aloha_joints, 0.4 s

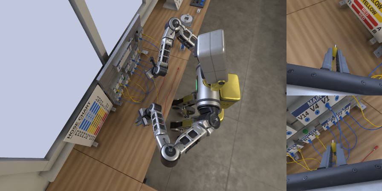R joints 122 22 -113 117 -98 94 -49, 436 -136 241, 48 -43 -77, -66 -75 0, 12. L joints 113 46 -123 126 -125 82 -65, 462 241 165, 55 33 -77, 50 -87 -1, 12. Torso joints 363. Base. Camera 329 456 1155, 11 -39 -91, -99 -14 -6
[1.966, 0.809, -2.143, 2.197, -2.184, 1.440, -1.143, 0.10, 2.128, 0.380, -1.980, 2.049, -1.713, 1.648, -0.850, 0.10, 0.363, 0.000, 0.000, 0.000]

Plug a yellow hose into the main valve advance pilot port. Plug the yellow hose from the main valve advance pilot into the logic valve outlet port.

[1.999, 0.713, -2.080, 2.187, -2.153, 1.310, -1.335, 0.00, 2.104, 0.456, -1.979, 1.986, -1.833, 1.536, -1.121, 0.00, 0.361, 0.000, 0.000, 0.000]
